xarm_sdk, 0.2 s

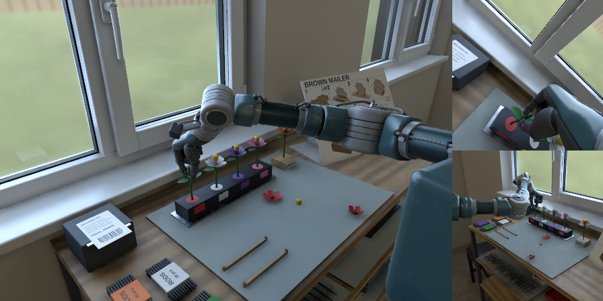R 645 146 929, 0 -3 -100, 94 34 -1, 1, tips 15 35 125, 16 59 126, 7 44 68, -10 42 60, -21 40 54. Base. Camera -43 375 1329, 82 -40 -42, -45 -89 -3
arm.set_servo_cartesian([644.6, 146.1, 929.1, -179.3, 1.4, 109.8])
arm.set_gripper_position(10)
arm.move_thumb(15.4, 34.9, 124.7)
arm.move_index(15.9, 58.5, 125.6)
arm.move_middle(6.7, 43.5, 67.9)
arm.move_ring(-9.7, 41.7, 60.0)
arm.move_little(-21.1, 40.1, 54.4)
base.move(0.0, 0.0, 0.0)

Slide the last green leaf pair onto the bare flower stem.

arm.set_servo_cartesian([644.5, 146.0, 929.3, -179.3, 1.4, 109.9])
arm.set_gripper_position(3)
arm.move_thumb(15.4, 35.9, 124.7)
arm.move_index(15.9, 57.5, 125.6)
arm.move_middle(6.6, 43.4, 68.4)
arm.move_ring(-9.8, 42.0, 59.8)
arm.move_little(-20.7, 40.1, 54.3)
